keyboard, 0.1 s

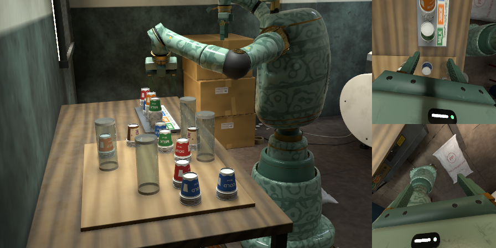R 194 193 2001, 0 100 0, 26 0 97, 110. L -95 320 1397, -2 94 35, 100 1 5, 69. Base. Camera 519, -1 31 95, 100 2 0

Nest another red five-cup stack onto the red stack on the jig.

L> d7 r2 s24 e4
